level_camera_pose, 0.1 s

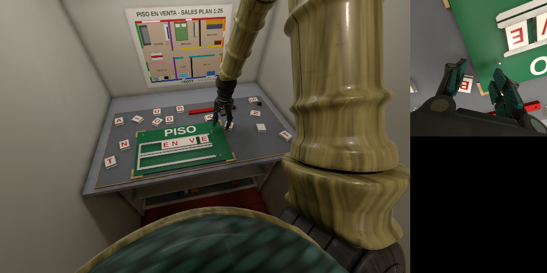R 87 569 606, 0 100 -1, -92 0 40, 57. Head -25 48. Camera 648, 0 74 67, 100 0 0
R522642401500600499408500540057 E500500

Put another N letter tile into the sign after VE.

R535642410500600500426500567057
